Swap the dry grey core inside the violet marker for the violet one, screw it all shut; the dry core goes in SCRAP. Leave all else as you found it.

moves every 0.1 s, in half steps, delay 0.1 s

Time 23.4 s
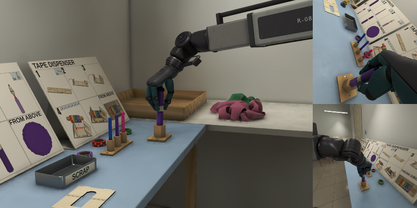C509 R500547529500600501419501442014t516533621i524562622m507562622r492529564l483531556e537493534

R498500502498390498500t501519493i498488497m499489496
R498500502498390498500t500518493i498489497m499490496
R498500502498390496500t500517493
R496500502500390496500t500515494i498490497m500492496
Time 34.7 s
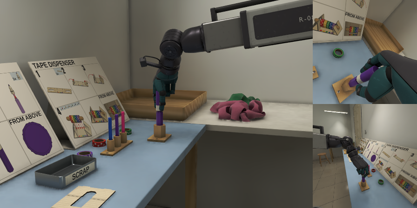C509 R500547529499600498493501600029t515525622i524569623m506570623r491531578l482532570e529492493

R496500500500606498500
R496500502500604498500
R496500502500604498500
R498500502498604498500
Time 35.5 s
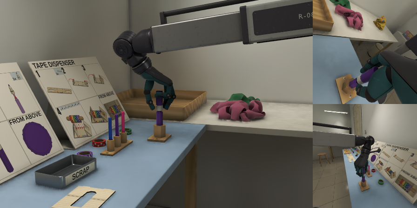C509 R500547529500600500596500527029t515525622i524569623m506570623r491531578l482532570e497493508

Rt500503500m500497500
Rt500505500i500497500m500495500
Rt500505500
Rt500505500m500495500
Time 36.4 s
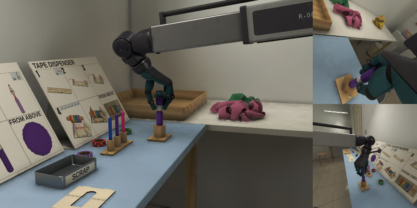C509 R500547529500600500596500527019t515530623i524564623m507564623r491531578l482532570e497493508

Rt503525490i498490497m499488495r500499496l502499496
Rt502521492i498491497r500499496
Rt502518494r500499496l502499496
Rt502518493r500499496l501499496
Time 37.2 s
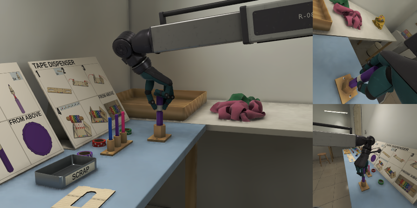C509 R500547529500600500596500528015t516533622i523564622m506562623r492529570l484530561e497493507

R500500500500404500500t501516494r500499496
R500500498502388500500t500518493i499491498m500490496r500499496l500501498
R500498498502386500500t500521492i499490498m500489496r500500496
R502498500502386500500t500523490i499489497m499488495l500501499
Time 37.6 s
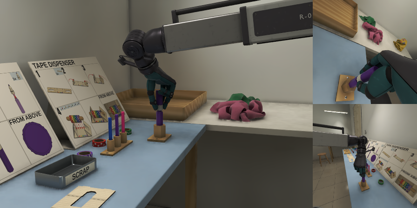C509 R500547529500600499557501582015t516533622i523564622m506562622r492528567l484530558e513493494

R502500500502386500500t500522491
R502500500502386500500t500519492i498491497m499489495r500501498
R502500500500386502500t500518493i498492498m500490496r500501498
R502500500500390502500m500491496
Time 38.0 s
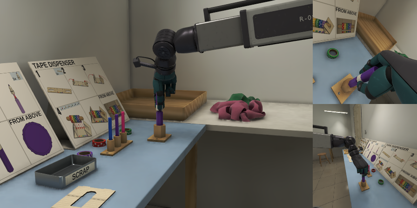C509 R500547529501600499477501597014t516534622i524564622m505562623r492529565l483531556e535492494

R502498502500394502500t500519493i499490498m500490496
R500500502500398502500
R500500504500400502500t499516493
R500500504500398502500t498515494i498491497m500490496
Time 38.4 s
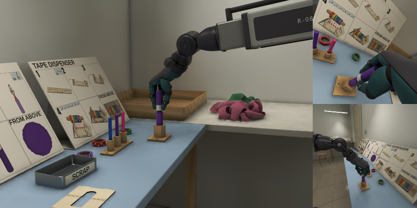C509 R501547529501600500421501561014t516534622i524564623m505562623r492529564l483531556e545492502

R500500504498394502500t498512496i498492498m501492497
R500500504498390500500i499493498
R498500502498386500500t499514494i499492498m500491496
R498500502498386500500
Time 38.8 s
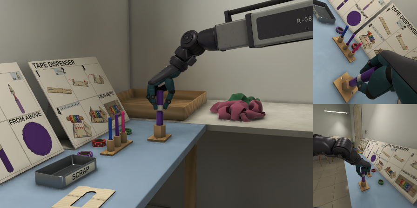C509 R501547529501600501402501479015t516534622i524564623m506563623r492529564l483531556e544492525

R498500502496386500500t499515494
R498500502496386498500t500517493i499491498m500489496
R498500502498386498500t500520492i499490497m500488495
R496500502498386498500t500521491
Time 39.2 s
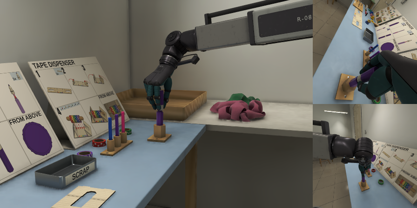C509 R500547530500600501450501413014t515534621i524564622m506563623r492529564l483531556e527492540

R496500502498386496500t501520492
R496500500502388498500
R498498498504390500500t503521491i498490497m500487494
R498490498504426500500
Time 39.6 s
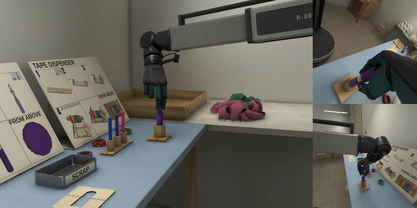C509 R500547530498600502520502402014t514534621i524563622m506563623r492529564l483531556e511492540

R498480500502476500500
R498472502500510498500
R498470502498524498500t503520492
R498480500498520498500t502515495i498494499m499490497r499500498
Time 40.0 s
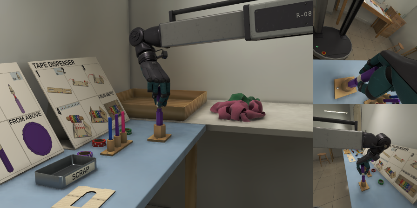C509 R500543530497600503546504411014t514534621i524563622m507563623r492529564l483531556e505489537

R500492500498510498500
R500498500t501514495
Rt501513495m500492496
R498498500t500510497i499495499m500493497
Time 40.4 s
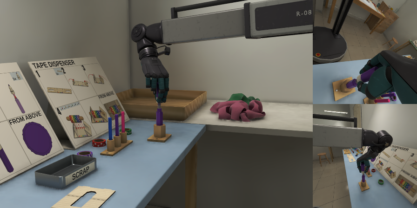C509 R500540530498600502538502407015t515533622i524564623m506562623r492529564l483531556e507487539

R493480507498512500500t500509497m500494497
R486460517498526498500i499496499
R472466536498534498500t500509497
R459486552498536498500t500510497
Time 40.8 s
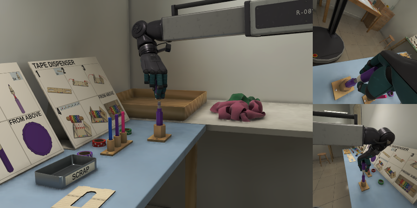C509 R498535532500600501526501404015t515533622i523564623m506562623r492529564l483531556e507482544

R454506560498534500500t500512496i499494499m500492497
R454518560500534502500t501516494i499492498m500491496
R463538547500536502500t501517494m500490496
R475560534500536500500t501516494
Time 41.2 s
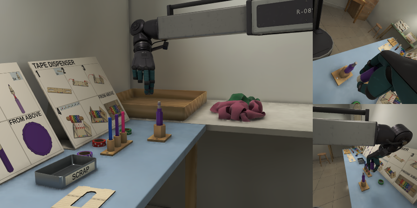C509 R490536543500600500504500400015t515533622i523564623m506562623r492529564l483531556e504484555

R486574519502536500500m500491496
R493578505502536502500
R500580500502534502500
R500580498502534502500t501517493
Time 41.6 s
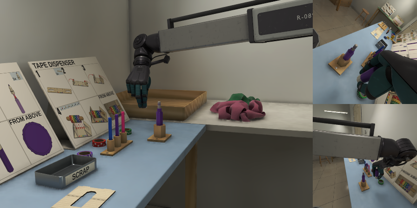C509 R486552548501600500474500403015t515533622i524563622m506562623r492529564l483531556e508500559

R500578498502536502500
R500574498500534502500
R500558500500524502500t501518494i499491498m499489496
R500538500t501518493
